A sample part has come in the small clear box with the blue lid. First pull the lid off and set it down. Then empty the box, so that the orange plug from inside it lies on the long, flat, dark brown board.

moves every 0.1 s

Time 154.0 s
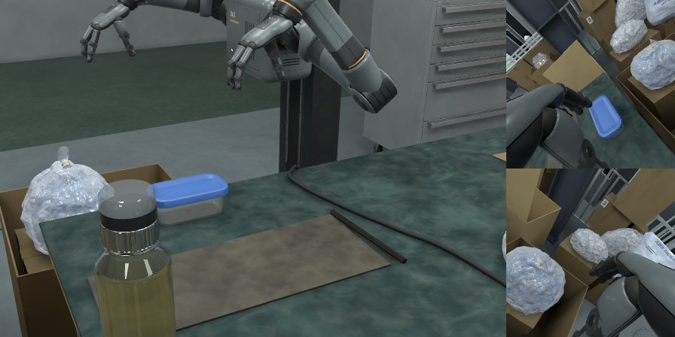C524 R405594655500600500411501455096t517487622i529606624m506607625r482607621e407564751 L505587569500600499589500545096t517513622i529394623m506393625r482393621e577606610

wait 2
Rr501490501
Rr504458495
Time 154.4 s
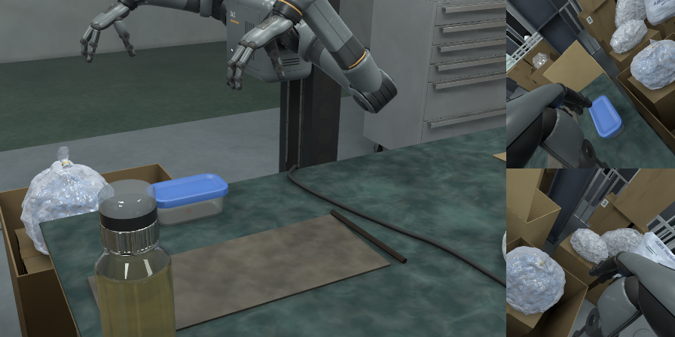C524 R405594655500600500411501455096t517487622i529606624m506607625r482607621e407564751 L505587569500600499589500545096t517513622i529394623m506393625r482393621e577606610

Rr505437468
Rr504447448
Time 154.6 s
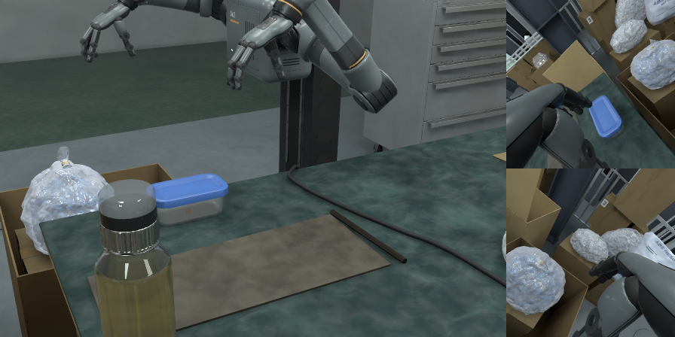C524 R406594655500600500411501455096t517487622i529606624m506607625r486565615e407564751 L505587569500600499589500545096t517513622i529394623m506393625r482393621e577606610

Rr501475453
hold
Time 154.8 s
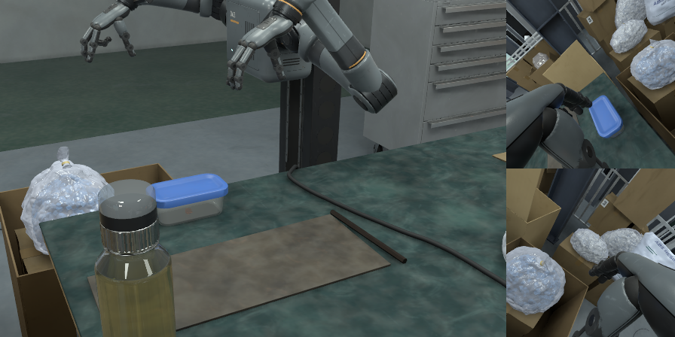C524 R406594655500600500411501455096t517487622i529606624m506607625r487541582e407564751 L505587569500600499589500545096t517513622i529394623m506393625r482393621e577606610

Rr500500492
Rr500500497
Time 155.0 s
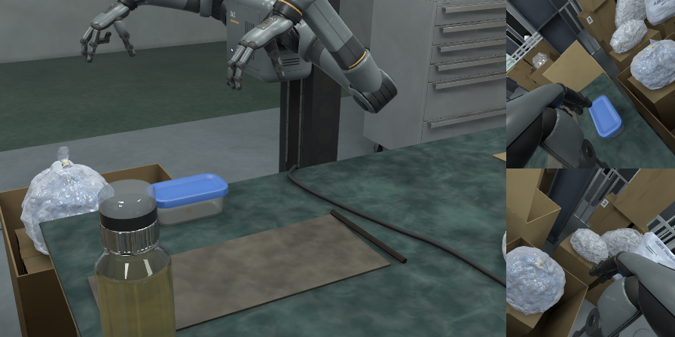C524 R406594655500600500411501455096t517487622i529606624m506607625r487540569e407564751 L505587569500600499589500545096t517513622i529394623m506393625r482393621e577606610

hold
Lr501511502
